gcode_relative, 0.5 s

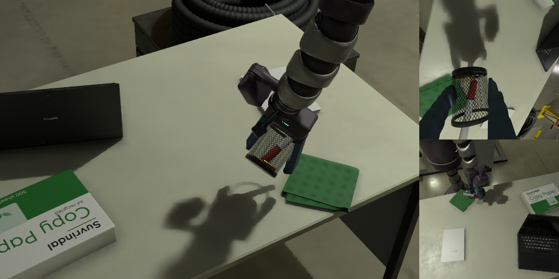R 534 -223 127, 35 -24 -91, 90 -18 40, 85. Camera 373 873 1127, 18 -72 -67, -97 -26 2

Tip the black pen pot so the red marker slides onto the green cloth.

G91 G1 X-54.7 Y-48.4 Z-4.2 A15.6 B-2.7 C-13.6 S75.5
